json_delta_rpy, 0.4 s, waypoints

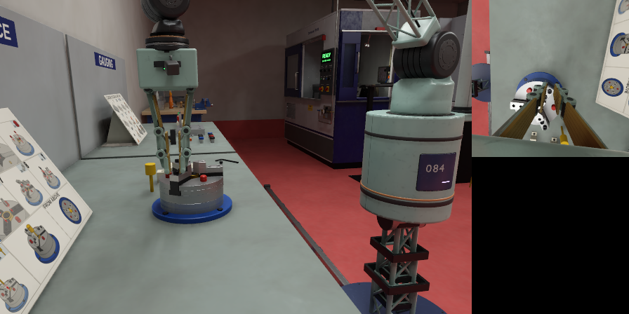R 266 -786 140, 0 0 -100, -2 -100 0, 20. Camera 977 -755 307, -96 15 -22, 15 99 -1

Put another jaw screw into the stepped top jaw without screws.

{"arm": {"position": {"x": -45.3, "y": 16.4, "z": 26.0}, "rotation": {"roll": -0.4, "pitch": 0.0, "yaw": -7.0}, "grip": 0.16}}
